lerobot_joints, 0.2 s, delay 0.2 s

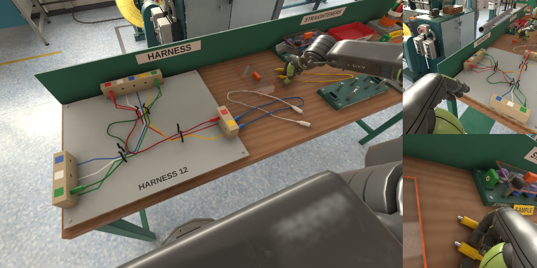R joints 104 79 -125 87 -120 42 -114, 497 -558 -2, 6 6 -100, 79 -61 1, 11, tips 18 29 106, 17 65 108, 7 43 74, -10 40 66, -21 39 59. L joints -34 109 31 60 160 -96 -42, 395 456 258, -34 -51 -79, -77 64 -8, 96, tips 15 12 123, 21 -106 124, 4 -106 125, -13 -107 122, -28 -104 102. Torso joints 410. Base. Head -23 57. Camera 87 -27 486, 51 -21 -84, -39 -92 0
{"right_j1.pos": 103.5, "right_j2.pos": 79.0, "right_j3.pos": -124.9, "right_j4.pos": 86.5, "right_j5.pos": -119.8, "right_j6.pos": 41.8, "right_j7.pos": -114.4, "right_grip.pos": 11, "right_thumb_x.pos": 17.6, "right_thumb_y.pos": 28.6, "right_thumb_z.pos": 106.3, "right_index_x.pos": 17.5, "right_index_y.pos": 65.2, "right_index_z.pos": 107.6, "right_middle_x.pos": 6.5, "right_middle_y.pos": 43.1, "right_middle_z.pos": 74.4, "right_ring_x.pos": -9.7, "right_ring_y.pos": 40.4, "right_ring_z.pos": 65.6, "right_little_x.pos": -21.1, "right_little_y.pos": 38.6, "right_little_z.pos": 59.5, "left_j1.pos": -34.1, "left_j2.pos": 108.8, "left_j3.pos": 31.1, "left_j4.pos": 60.3, "left_j5.pos": 159.9, "left_j6.pos": -96.5, "left_j7.pos": -42.0, "left_grip.pos": 100, "left_thumb_x.pos": 15.0, "left_thumb_y.pos": 12.0, "left_thumb_z.pos": 123.1, "left_index_x.pos": 21.1, "left_index_y.pos": -105.7, "left_index_z.pos": 124.2, "left_middle_x.pos": 4.0, "left_middle_y.pos": -106.2, "left_middle_z.pos": 125.3, "left_ring_x.pos": -12.5, "left_ring_y.pos": -106.9, "left_ring_z.pos": 121.5, "left_little_x.pos": -28.1, "left_little_y.pos": -104.4, "left_little_z.pos": 102.2, "t1.pos": 410.4, "forward.pos": 0.0, "left.pos": 0.0, "turn_left.pos": 0.0, "pan.pos": -22.8, "tilt.pos": 56.6}

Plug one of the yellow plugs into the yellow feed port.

{"right_j1.pos": 103.1, "right_j2.pos": 78.7, "right_j3.pos": -124.9, "right_j4.pos": 86.3, "right_j5.pos": -120.1, "right_j6.pos": 41.3, "right_j7.pos": -113.9, "right_grip.pos": 11, "right_thumb_x.pos": 16.8, "right_thumb_y.pos": 28.4, "right_thumb_z.pos": 106.1, "right_index_x.pos": 17.6, "right_index_y.pos": 65.8, "right_index_z.pos": 107.4, "right_middle_x.pos": 6.5, "right_middle_y.pos": 43.1, "right_middle_z.pos": 74.6, "right_ring_x.pos": -9.7, "right_ring_y.pos": 40.4, "right_ring_z.pos": 65.4, "right_little_x.pos": -20.8, "right_little_y.pos": 38.6, "right_little_z.pos": 59.5, "left_j1.pos": -34.1, "left_j2.pos": 108.8, "left_j3.pos": 31.1, "left_j4.pos": 60.3, "left_j5.pos": 159.9, "left_j6.pos": -96.5, "left_j7.pos": -42.0, "left_grip.pos": 100, "left_thumb_x.pos": 15.0, "left_thumb_y.pos": 11.9, "left_thumb_z.pos": 123.1, "left_index_x.pos": 21.1, "left_index_y.pos": -105.6, "left_index_z.pos": 124.2, "left_middle_x.pos": 4.0, "left_middle_y.pos": -106.2, "left_middle_z.pos": 125.3, "left_ring_x.pos": -12.6, "left_ring_y.pos": -106.9, "left_ring_z.pos": 121.5, "left_little_x.pos": -28.2, "left_little_y.pos": -104.4, "left_little_z.pos": 102.2, "t1.pos": 410.4, "forward.pos": 0.1, "left.pos": 0.1, "turn_left.pos": 0.0, "pan.pos": -22.7, "tilt.pos": 56.6}
